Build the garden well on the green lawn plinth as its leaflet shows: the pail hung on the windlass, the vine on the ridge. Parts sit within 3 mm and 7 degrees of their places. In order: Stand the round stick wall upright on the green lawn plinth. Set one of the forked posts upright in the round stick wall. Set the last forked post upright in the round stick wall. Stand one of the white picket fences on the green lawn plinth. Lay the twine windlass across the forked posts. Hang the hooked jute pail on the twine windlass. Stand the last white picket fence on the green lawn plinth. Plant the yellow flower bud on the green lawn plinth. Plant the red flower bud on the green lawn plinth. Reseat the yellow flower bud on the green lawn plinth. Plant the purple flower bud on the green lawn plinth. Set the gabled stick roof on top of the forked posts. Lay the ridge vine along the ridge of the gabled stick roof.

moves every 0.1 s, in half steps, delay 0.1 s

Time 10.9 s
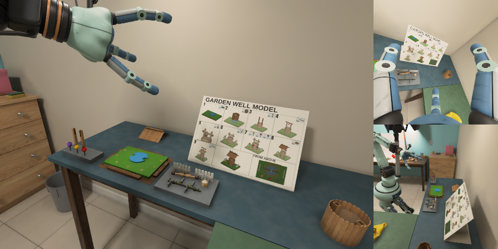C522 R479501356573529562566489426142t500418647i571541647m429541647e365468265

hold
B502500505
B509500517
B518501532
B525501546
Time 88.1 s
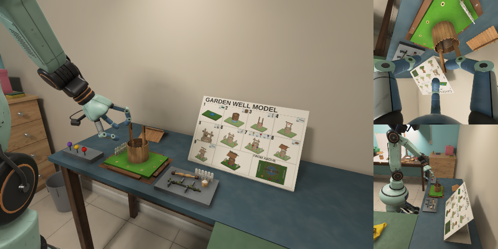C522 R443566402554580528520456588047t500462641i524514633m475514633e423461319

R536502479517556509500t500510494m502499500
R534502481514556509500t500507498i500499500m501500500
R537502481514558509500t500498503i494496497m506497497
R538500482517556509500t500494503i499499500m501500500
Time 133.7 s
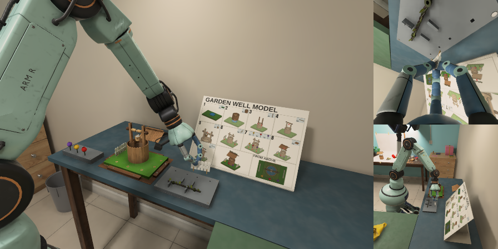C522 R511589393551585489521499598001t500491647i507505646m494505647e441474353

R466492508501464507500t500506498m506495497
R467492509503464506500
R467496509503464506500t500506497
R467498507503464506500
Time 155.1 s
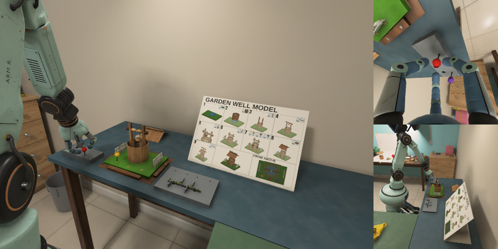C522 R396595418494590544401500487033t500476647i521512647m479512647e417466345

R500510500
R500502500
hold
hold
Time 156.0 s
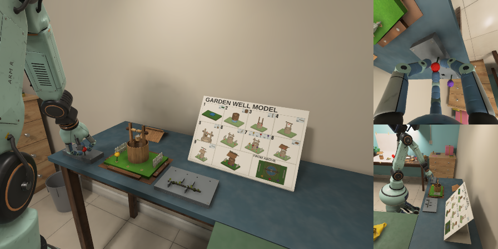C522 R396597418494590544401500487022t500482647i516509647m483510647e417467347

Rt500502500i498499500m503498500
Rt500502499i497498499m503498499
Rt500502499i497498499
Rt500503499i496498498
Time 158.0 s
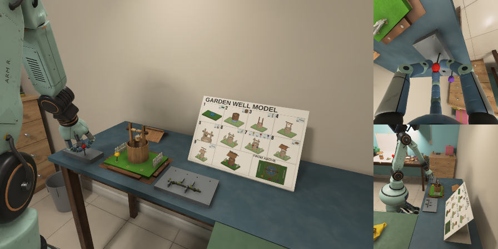C522 R396592418494590544401500487017t500485647i514509647m485509647e418466343

R531470486510490502500
R533476485510490502500
R527484488508492503500
R521490490506494500500
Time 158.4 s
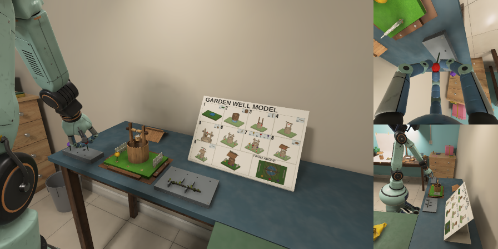C522 R401586416492587548402500483017t500485647i514509647m485509647e421463334

R523492489504496499500
R544488482503494500500
R568482476501492499500e501492455
R585484470499496499500
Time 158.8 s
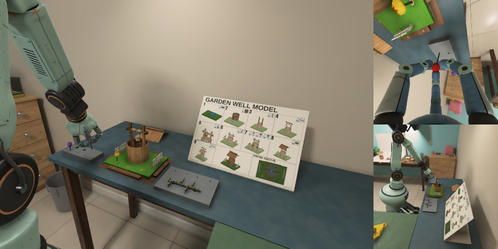C522 R408583413488585552403501477017t500485647i514509647m485509647e422461329

R607486458493502496500
R611498459490508496500
R598522475490510496500
R585536482492512494500
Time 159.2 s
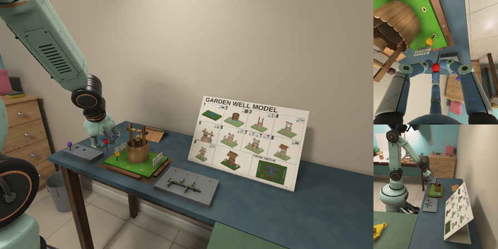C522 R428581406490587549402501478017t500485647i514509647m485509647e420461321

R567540485494512494500
R547536491497510494500
R530528496499508496500
R514516497
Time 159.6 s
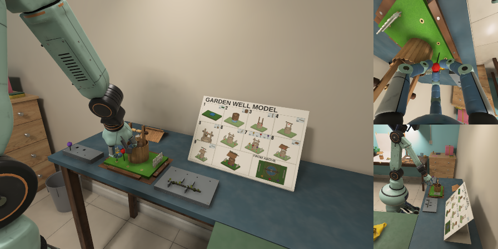C522 R444589402496589546401503486017t500485647i514509647m485509647e423462329

R504506499500502497500
hold
R500500500
hold
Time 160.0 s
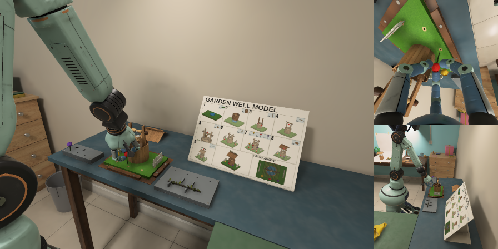C522 R446591402498589546401504488017t500485647i514509647m485509647e424463332

hold
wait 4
R500500503491500503500
R503502503486500505500
R504506501490500504500
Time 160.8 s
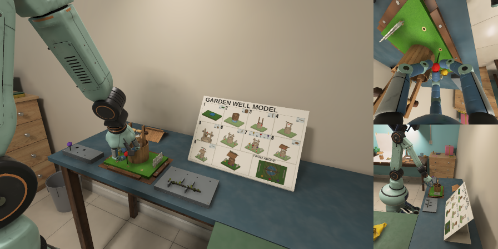C522 R446591402497591542401502488017t500485647i514509647m485509647e424463332

R501506501
R500506500
R500508500
R500508500
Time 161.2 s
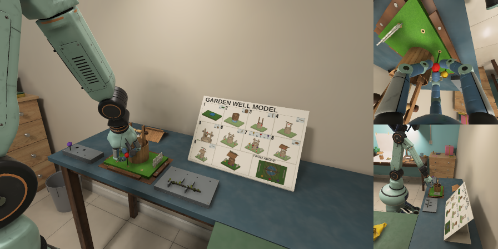C522 R446592402496592540401501488017t500485647i514509647m485509647e425463334

R500506500
R500506500
R500506500
hold
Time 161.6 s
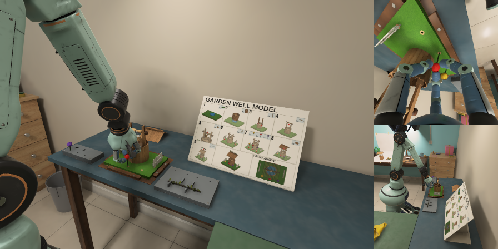C522 R446594403496592540401501488017t500485647i514509647m485509647e426464336

hold
hold
R500504500
R501506499
R501506499
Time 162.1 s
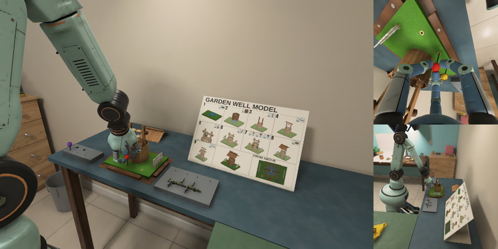C522 R446594403496592540401501488017t500485647i514509647m485509647e426464336

R500506500
hold
R501504501
hold
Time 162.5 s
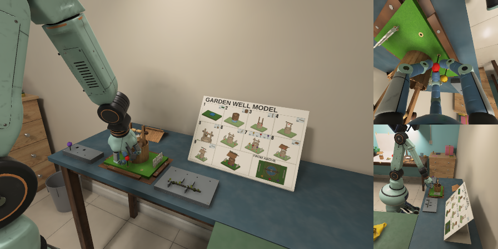C522 R446596402496592540401501488017t500485647i514509647m485509647e427465337

hold
R500500500
hold
hold
Rt500499500i501501500m499501500
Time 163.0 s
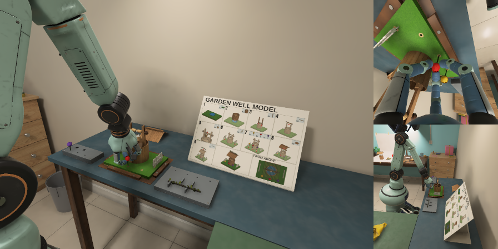C522 R446596403496592540401501488017t500485647i514509647m485509647e427465338

hold
Rt500499500
Rt500499500i501500500m499500500
Rt500499500i501500500m499500500
Rt500499500i501500500
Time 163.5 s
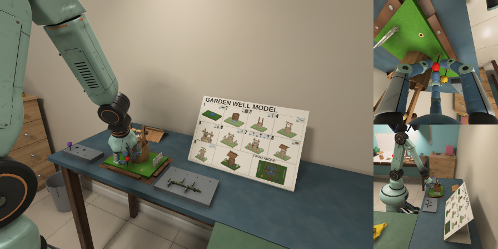C522 R446596403496592540401501488020t500483647i515510647m484510647e427465338

Rt500499500i501500500
Ri501500500m499501500
Rt500499500i501500500
hold
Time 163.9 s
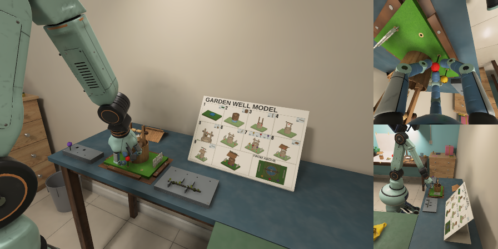C522 R446596403496592540401501488021t500482647i516510647m483510647e427465338

Rt500499500m499500500
Rt500499500i501501500m499500500
R500498500
R499484501t500499500m499501500
R499470501i501500500
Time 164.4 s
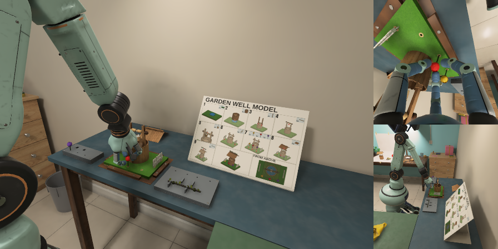C522 R446595403496592540401501488024t500481647i517510647m482510647e427465338

R501466499t500499500i501500500
R501468499m499501500
R500480500t500499500
Ri501501500
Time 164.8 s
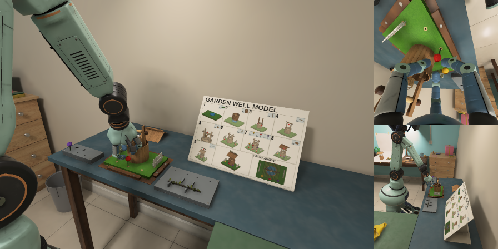C522 R446589402496592540401501488026t500480647i518510647m481511647e424463331

Rt500499500m499500500
hold
R499498499t500497500i502501499m498501499
R492484486500492500500t500497500
R481468474501484499500
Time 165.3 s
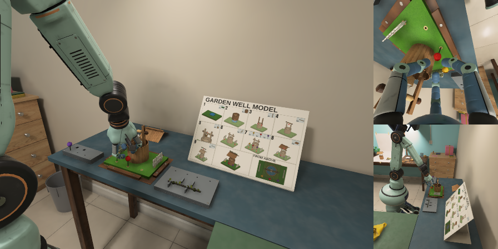C522 R446588402496592540401501488029t500478647i519511647m480512647e423462330

R465450470504484499500
R455442477507488502500
R462458509511504503500
R470482541513522504500
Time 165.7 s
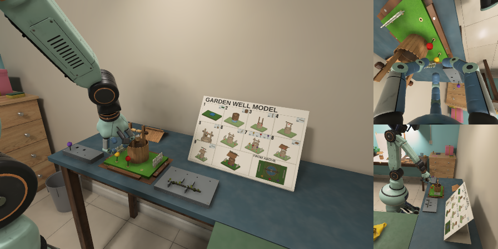C522 R439578397492590542403502477032t500476647i521512646m479512646e416460316

R479500548511530506500
R487508541511534506500
R490512530511534506500
R490516521510532507500
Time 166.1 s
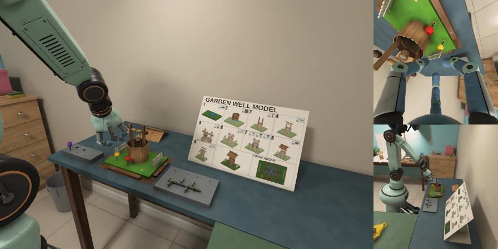C522 R434576406499586551400500498033t500476647i521512646m479512646e419460316

R493516515507530507500
R496516510503528506500
R498510507501520504500
R500508503499514501500
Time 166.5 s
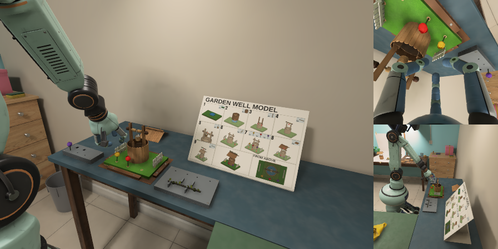C522 R433580410507584554402494521033t500476647i521512646m479512646e421461321

R499510501494514500500
R499512501489518500500e504504521
R497516506487524498500
R496518499483528500500
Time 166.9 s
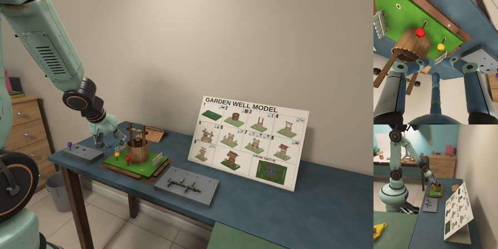C522 R433583411512585551405495532033t500476647i521512646m479512646e422460326

R494514497486526500500
R499516501490522498500
R499512501494516500500
R499506501497512500500
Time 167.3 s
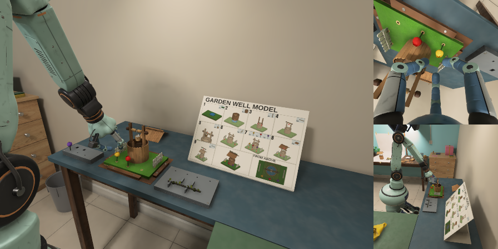C522 R433586410521589540412499548033t500476647i521512646m479512646e422463332

R500504500
hold
hold
hold
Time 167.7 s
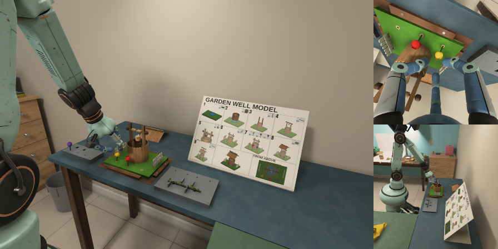C522 R433588410524590537416500554033t500476647i521512646m479512646e422463334

hold
R500512500
R500524500
R500530500
R500528500503500500500
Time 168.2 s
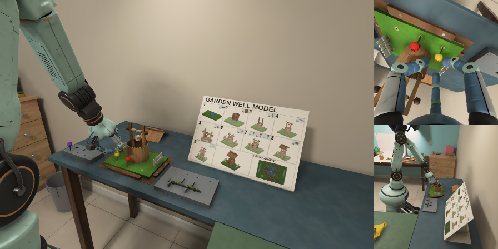C522 R433590410524590537416500554033t500476647i521512646m479512646e422464336

R500524500
R500520500
R500512500
hold
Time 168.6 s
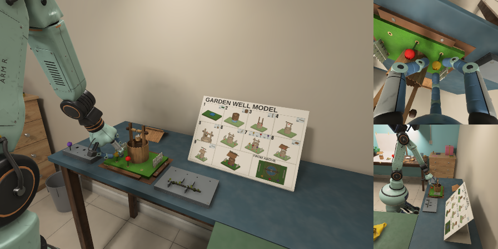C522 R433596410524589538416500554033t500476647i521512646m479512646e422466342

R499500499
hold
hold
Rt500506500i497498500m504498500
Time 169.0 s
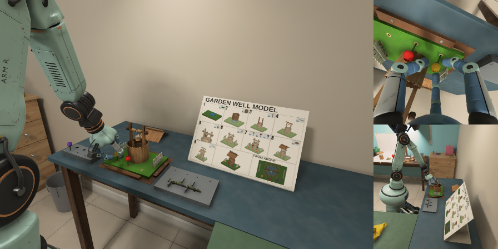C522 R433596410524589538416500554033t500476647i521512646m479512646e422466342

hold
Rt500506500i496498500m504498500
Rt500504500i496498500m504497500
Ri496498500m504497500
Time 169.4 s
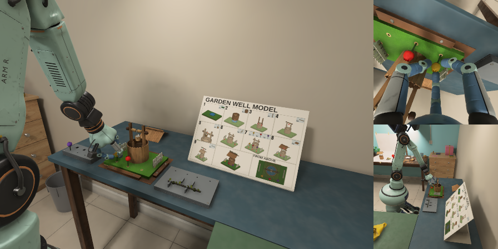C522 R433596410524589538416500554023t500482647i517510646m482510647e422466342

Ri496498500m504498500
Rt500503499i498499499m503498499
hold
Ri499499499
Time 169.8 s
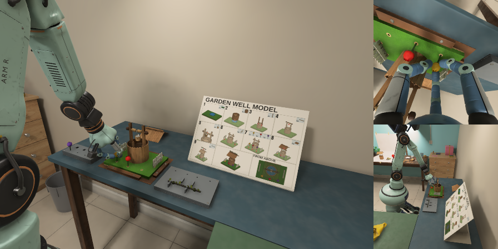C522 R433596410524589538416500554018t500484647i515509646m485509647e422466342

hold
Ri498499499
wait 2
Rt500500499i499500500m501500500
hold
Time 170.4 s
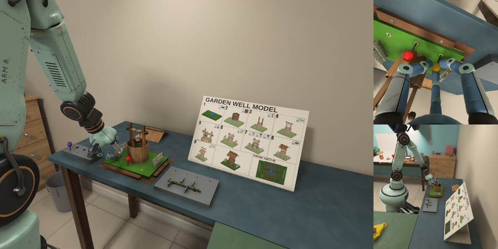C522 R433596410524589538416500554017t500485647i515509646m485508647e422466342

hold
Rt500501500m501499500
hold
hold
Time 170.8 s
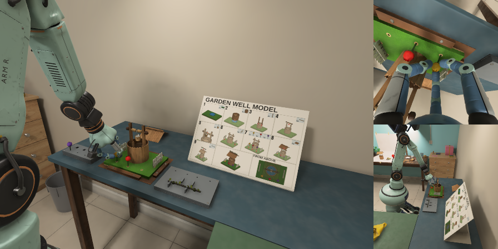C522 R433596410524589538416500554018t500484646i515509646m485509647e422466342

hold
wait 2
R500498500
R500494500
R497492500500500494500
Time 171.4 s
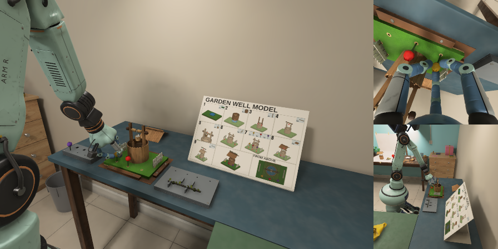C522 R433596410524589538416500554018t500484647i515509646m485509647e422466342

R494492500500500486500
R493496498502500484500
R492498500503500486500
R494498500502500490500
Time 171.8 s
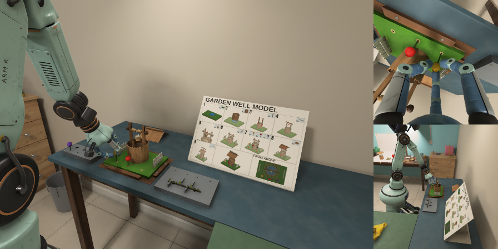C522 R432594410532587539416507554018t500484647i515509646m485509647e421466342

hold
hold
R503502500
R504504501
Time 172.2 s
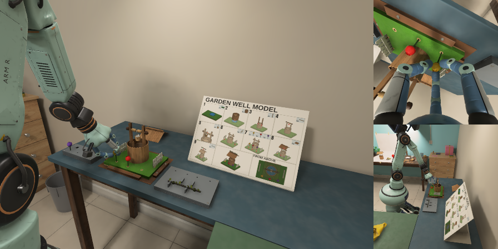C522 R431594410534585539416509554018t500484647i515509646m485509647e420466343

R503506500
R501506501
R501504501
R500504500
